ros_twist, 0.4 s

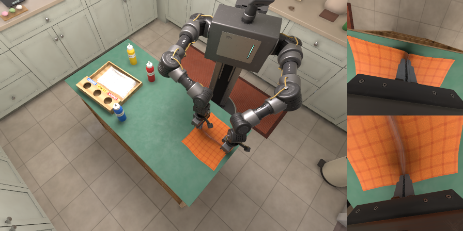R 548 -54 29, 5 11 -99, 92 -40 0, 2. L 629 128 28, 1 0 -100, 91 -40 1, 2. Base. Camera 1055 -42 1093, -43 -16 -89, -36 93 1

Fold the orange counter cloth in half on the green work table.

right_twist: {linear: {x: 0.027, y: -0.012, z: 0.191}, angular: {x: -0.08, y: -0.17, z: 0.00}}
right_gripper: {position: 0.000}
left_twist: {linear: {x: 0.021, y: -0.009, z: 0.189}, angular: {x: -0.08, y: -0.16, z: 0.00}}
left_gripper: {position: 0.000}
cmd_vel: {linear: {x: 0.000, y: 0.000}, angular: {z: 0.000}}
